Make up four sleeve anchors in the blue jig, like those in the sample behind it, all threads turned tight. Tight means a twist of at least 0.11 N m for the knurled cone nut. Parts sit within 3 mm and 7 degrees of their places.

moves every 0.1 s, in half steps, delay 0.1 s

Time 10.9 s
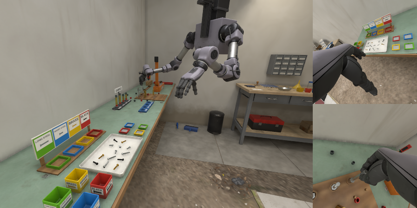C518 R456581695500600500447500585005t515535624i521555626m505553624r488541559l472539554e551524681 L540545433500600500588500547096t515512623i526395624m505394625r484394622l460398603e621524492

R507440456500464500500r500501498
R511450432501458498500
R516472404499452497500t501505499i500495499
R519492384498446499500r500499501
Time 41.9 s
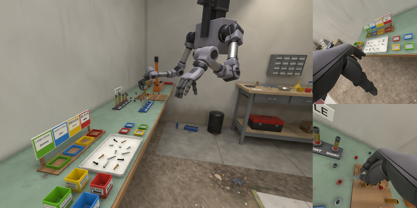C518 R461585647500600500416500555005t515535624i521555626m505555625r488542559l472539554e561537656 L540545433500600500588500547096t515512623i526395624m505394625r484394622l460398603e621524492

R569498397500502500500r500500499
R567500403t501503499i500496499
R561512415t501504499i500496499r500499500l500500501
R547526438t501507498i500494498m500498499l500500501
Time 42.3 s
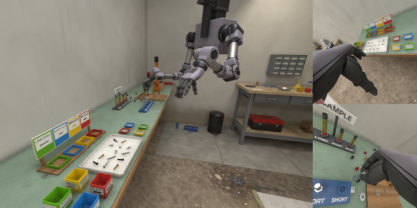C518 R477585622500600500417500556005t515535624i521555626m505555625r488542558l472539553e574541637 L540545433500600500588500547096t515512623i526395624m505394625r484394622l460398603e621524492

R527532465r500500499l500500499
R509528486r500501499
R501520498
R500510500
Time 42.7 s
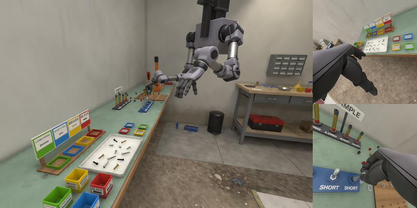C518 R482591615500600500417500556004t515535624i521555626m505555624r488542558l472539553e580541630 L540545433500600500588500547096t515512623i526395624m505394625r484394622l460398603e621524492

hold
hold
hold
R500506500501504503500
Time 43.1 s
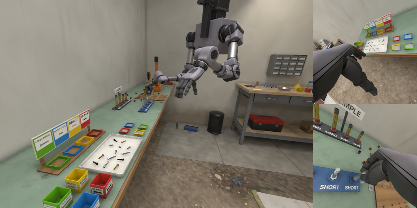C518 R482592615500600500417500555004t515535624i521555626m505555624r488542558l472539552e580541630 L540545433500600500588500547096t515512623i526395624m505394625r484394622l460398603e621524492

R500514500503508503500
R501516498503510503500
R499514497503508503500
R501510498501506503500
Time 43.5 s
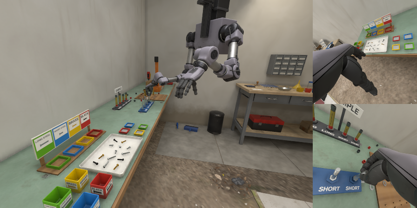C518 R482595615498600502420497560004t515535624i521555626m505555624r488542558l472539552e580541629 L540545433500600500588500547096t515512623i526395624m505394625r484394622l460398603e621524492

hold
R500500500
hold
hold
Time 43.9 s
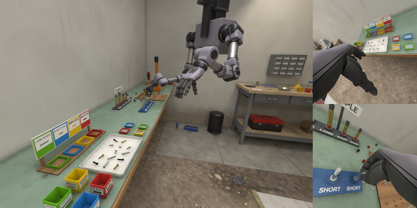C518 R482596615497600502421496562004t515535624i521555626m505555624r488542558l472539552e580541628 L540545433500600500588500547096t515512623i526395624m505394625r484394622l460398603e621524492

R500504500
R499510502
R499512502
R500510500
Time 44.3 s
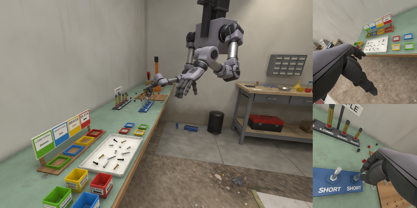C518 R482597616497600502421496561004t515535624i521555626m505555624r488542558l472539552e579541628 L540545433500600500588500547096t515512623i526395624m505394625r484394622l460398603e621524492

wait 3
Rt501504499i500497499m500499500
R500500500t500499500i500499500m500499500
R500498500i500501500m500501500
R500494500
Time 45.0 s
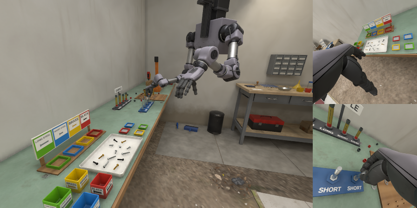C518 R482598615497600502421496561005t514535624i521555626m505555625r488542558l472539552e579541628 L540545433500600500588500547096t515512623i526395624m505394625r484394622l460398603e621524492

R500482500t500499500i500501500m500502500
R500470500i500501500m500502500
R500464500t500495500i500505500m500505500
R500468500t501492500i501511499m500509500r500499504l500499503
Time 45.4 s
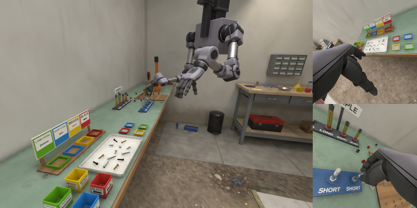C518 R482594615497600502421496561008t514533624i521557626m505556625r488542558l472539552e580541628 L540545433500600500588500547096t515512623i526395624m505394625r484394622l460398603e621524492

R500480500t501489500i501513499m500512500r500499505l500499505
Rt500489500i501513500m500513501r500498506
Rt500492500r500499504l500499504
Rt500497500r500499503
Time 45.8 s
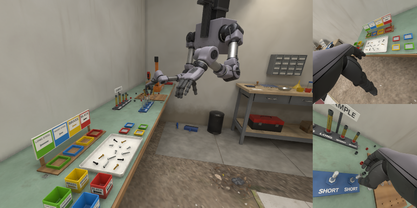C518 R482590615497600502421496562032t515522624i523570625m505569625r489541563l473538557e580541628 L540545433500600500588500547096t515512623i526395624m505394625r484394622l460398603e621524492

Rm500502500
Ri500501500r500500501
Rt500497501i500505501m500496498
Rt500487502i501515502m500483487
Rt500477501i502521501m500471467
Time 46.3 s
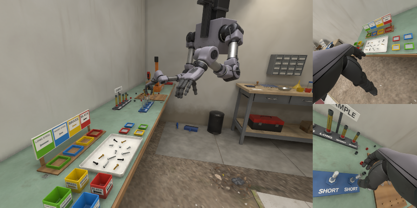C518 R482590615497600502421496561041t515518624i523575626m505573625r489540566l473537559e580541628 L540545433500600500588500547096t515512623i526395624m505394625r484394622l460398603e621524492

Rt500474498i502524498m500477459
Rm500489466
Ri501508498m500498486
Rt500497499m500499494
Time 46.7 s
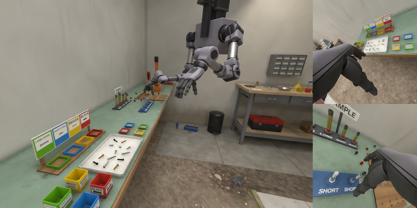C518 R482590615497600502421496561067t515491624i526603625m505544582r489540566l473537559e580541628 L540545433500600500588500547096t515512623i526395624m505394625r484394622l460398603e621524492

Rm500500496
R500498500t501505501i500498500
R499486502t500509501i499495501
R501476509t500511501i499492501
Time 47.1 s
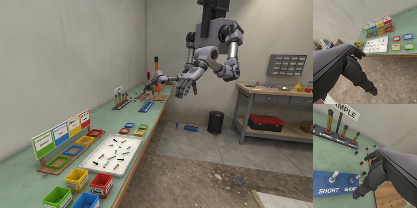C518 R482590615497600502421496561070t515489623i526605625m505544575r489540566l473537559e580541628 L540545433500600500588500547096t515512623i526395624m505394625r484394622l460398603e621524492

R509478537t500511499i499491500
R516488569501502498500t500510495i499490500
R524510595499504497500t500510490i499490495
R528528609t500510486i499490490
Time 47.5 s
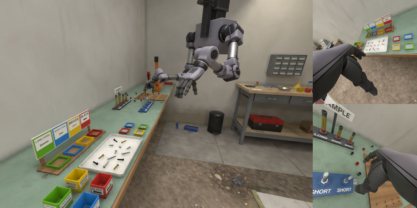C518 R484585623498600502421497562048t515505623i525592626m505544574r489540566l473537559e582542634 L540545433500600500588500547096t515512623i526395624m505394625r484394622l460398603e621524492

R529536613500502500500t500510489i499490487
R528536615500504500500t500504494i499491489
R527536617499504497500t500504498i500496494
R528536615i500497497
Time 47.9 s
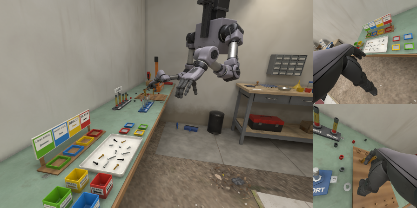C518 R490592647498600502423498564029t515517609i524578612m505544574r489540566l473537559e588540658 L540545433500600500588500547096t515512623i526395624m505394625r484394622l460398603e621524492

R529534613498502499500t500504499i500499499
R529536612498504499500t501506499i500497499m500500499r500500499l500500499
R523542593t500501500i500499500m500499500r500501500l500500501
R515548567500502500500t500502500i500497500r500500499l500501500
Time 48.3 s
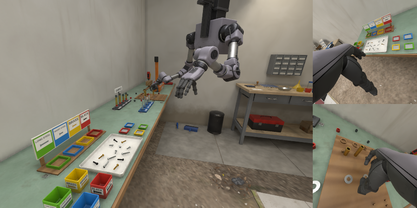C518 R497600672500600500424500565024t516521608i523575609m505544574r489540566l473537559e591531682 L540545433500600500588500547096t515512623i526395624m505394625r484394622l460398603e621524492

R509544535t500497501i500500501m500500501r500500501l500500501
R504532514t500498500
R501520503
R500510500
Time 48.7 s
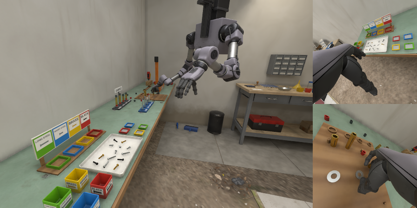C518 R499608682500600500425500566022t516521609i523573610m505543574r489540566l473538559e591529686 L540545433500600500588500547096t515512623i526395624m505394625r484394622l460398603e621524492

R500504500
hold
hold
hold
R500512500501502498500
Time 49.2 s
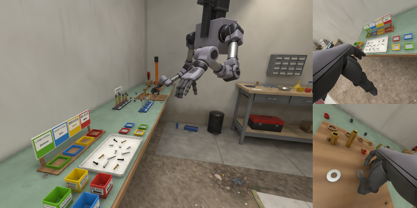C518 R499610682500600500425500566024t516519608i523574610m505544574r489540566l473537560e591530685 L540545433500600500588500547096t515512623i526395624m505394625r484394622l460398603e621524492

R498524499
R499528497
R500524500
R502514501
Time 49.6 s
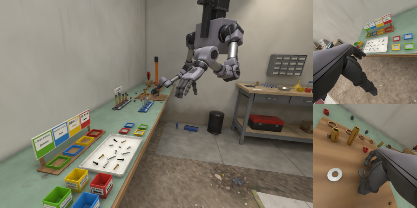C518 R499614682501600500426500567024t516519608i523574610m505544574r489540566l473537560e590532682 L540545433500600500588500547096t515512623i526395624m505394625r484394622l460398603e621524492

R500506500
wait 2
Rt500503501i500499501
Rt500506500i500495500
Rt500509500i499492500
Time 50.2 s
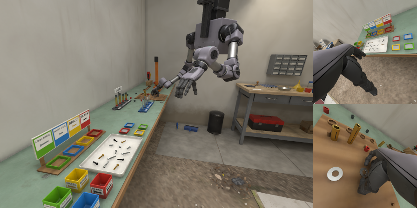C518 R498616682500600500425500567023t516520608i523573609m505544574r489540566l473537560e589532681 L540545433500600500588500547096t515512623i526395624m505394625r484394622l460398603e621524492

Rt500510500i499490500
Rt500499500i500500501m500500499r500500499l500500499
Rt500500499i500499499m500500497r500500497l500500498
Rl500500497
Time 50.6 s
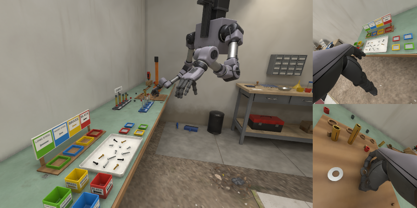C518 R498616682500600500425500567013t515526608i523566610m505544574r489540566l473537560e589532681 L540545433500600500588500547096t515512623i526395624m505394625r484394622l460398603e621524492

Rt501503499i500497499m500500497r500500497
R502500501m500500497r500500497l500500498
R502494501t500503500m500500497r500500497l500500498
R502488501i500496500m500500497r500500497l500500498
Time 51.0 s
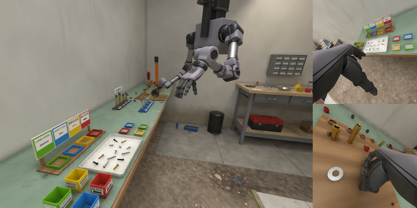C518 R499616682500600500425500567013t516526607i523566609m505544570r489540562l473537557e589532681 L540545433500600500588500547096t515512623i526395624m505394625r484394622l460398603e621524492

R500478500t500504499i500496499m500500497r500501497l500500498
R499468496m500500497l500501498
R495452484
R489442464t501505499m500501498r500501499l500501499
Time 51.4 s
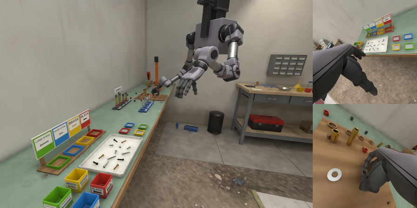C518 R499612681500600500426500567013t515526608i523565609m505544566r488541558l473538554e591531683 L540545433500600500588500547096t515512623i526395624m505394625r484394622l460398603e621524492

R482444430
R476454397
R471460380l500501499
R470460380
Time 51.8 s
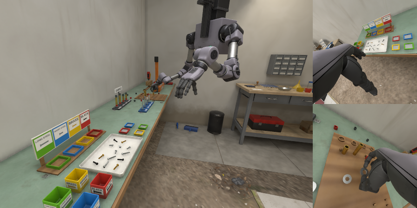C518 R495600668500600500426500567013t515527608i523565609m505545564r488542558l473539553e590534677 L540545433500600500588500547096t515512623i526395624m505394625r484394622l460398603e621524492

R469460381
R471462382
R471462380
R471462382
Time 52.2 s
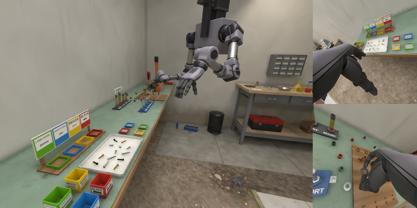C518 R489592642500600500426500567013t515527608i523565609m505545564r488542558l472540552e585541652 L540545433500600500588500547096t515512623i526395624m505394625r484394622l460398603e621524492

R474476396
R479494413
R488514447
R495524479
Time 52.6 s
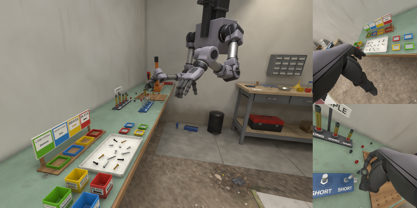C518 R483586619500600501426500567013t515527608i523565609m505545564r488542558l472540552e579541629 L540545433500600500588500547096t515512623i526395624m505394625r484394622l460398603e621524492

R499522497
R500512500
hold
hold
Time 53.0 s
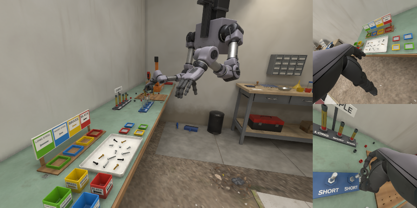C518 R483590616500600500426500567013t515527608i523565609m505545564r488542558l472540552e578541627 L540545433500600500588500547096t515512623i526395624m505394625r484394622l460398603e621524492

hold
R500508500498500499500
R501518498
R501520498498500499500
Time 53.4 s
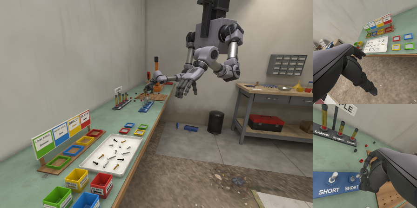C518 R483592616501600500426501567013t515527608i523565609m505545564r488542558l472540552e578541628 L540545433500600500588500547096t515512623i526395624m505394625r484394622l460398603e621524492

R501518498
R500520500492500504500
R501524503485500507500
R502534505475500512500
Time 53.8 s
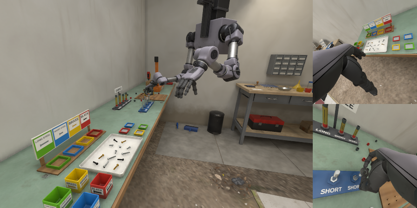C518 R483596616499600495426502567013t515527608i523565609m505545564r488542558l472540552e578541629 L540545433500600500588500547096t515512623i526395624m505394625r484394622l460398603e621524492

R503544503466500518500
R503554503463500521500
R503558503466502520500
R501550503478502514500
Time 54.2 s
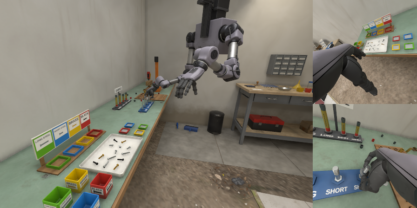C518 R483606616486595472425508565013t515527608i523565609m505545564r488542558l472540552e584542637 L540545433500600500588500547096t515512623i526395624m505394625r484394622l460398603e621524492

R500536500492500506500
R500524500
R500514500
hold
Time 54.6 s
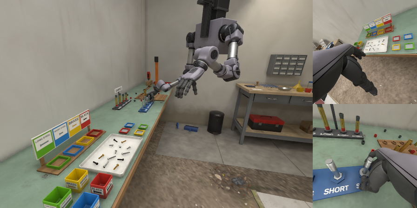C518 R483613616483592466425510565013t515527608i523565609m505545564r488542558l472540552e584542640 L540545433500600500588500547096t515512623i526395624m505394625r484394622l460398603e621524492

hold
hold
hold
hold
R502502501
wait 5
Rt501503499i500497499
R501500498t500501500i500499500
R501498498t500499500i500501500
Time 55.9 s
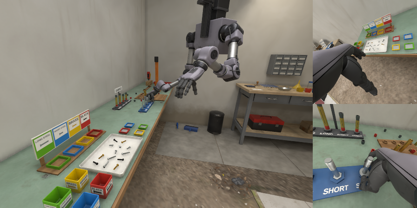C518 R483614616483592466425510565013t515527608i523565609m505545564r488542558l472540552e584542640 L540545433500600500588500547096t515512623i526395624m505394625r484394622l460398603e621524492

R501494498
R500484500t500498500i500502500
R500472500t500498500i500502500
R500452500t500495500i500505500m500499503r500499503l500499502
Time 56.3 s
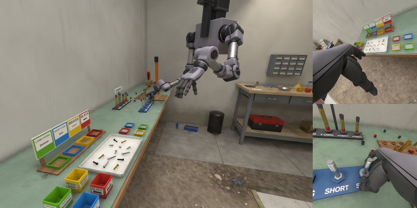C518 R483611615483592466425510565015t515525608i523567609m505545564r488542558l472540552e585542640 L540545433500600500588500547096t515512623i526395624m505394625r484394622l460398603e621524492

R498436499t500494500i500506500m500499506r500499505l500499504
R498428499m500499507r500499506l500498505
R501428504m500500506r500499505l500499504
R505436521506500496500l500499503
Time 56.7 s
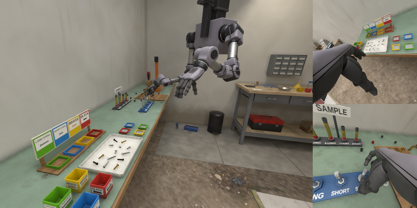C518 R483597615482592466425510565024t515520608i523573609m505543571r489541563l473538557e587542641 L540545433500600500588500547096t515512623i526395624m505394625r484394622l460398603e621524492

R510450544513500494500m500500502l500500502
R520486572518500491500r500500501
R528520596520500490500
R529536607518500489500
